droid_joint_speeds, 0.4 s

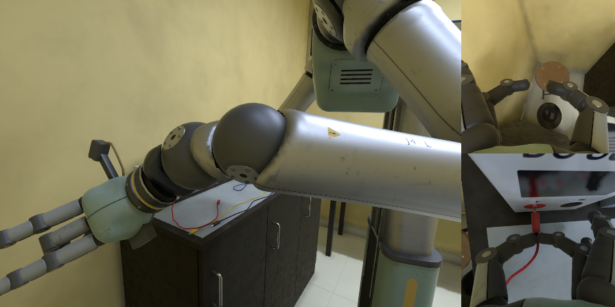R joints 31 6 -52 70 12 -83 141, 631 -86 907, 40 -29 -87, -31 -94 18, 0, tips 0 -11 130, 23 77 145, 0 6 132, -23 77 146. L joints -37 27 41 127 -44 -29 129, 432 478 1072, 80 6 -59, -7 -98 -20, 22, tips 0 21 129, 23 -100 132, 0 -19 131, -23 -100 132. Torso joints 924. Base. Camera 122 715 1270, 30 -93 -20, -95 -31 1

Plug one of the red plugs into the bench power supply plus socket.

[0.02, -0.02, 0.04, -0.06, -0.02, 0.03, -0.02, 1.00, 0.000, 0.018, -0.018, 0.000, 0.000, 0.000, 0.000, -0.025, -0.033, 0.000, 0.000, 0.000, 0.00, 0.00, 0.00, 0.00, 0.00, 0.00, 0.00, 0.83, 0.000, 0.000, 0.000, 0.000, 0.000, 0.000, 0.000, 0.000, 0.000, 0.000, 0.000, 0.000, 0.000, 0.000, 0.000, 0.000]
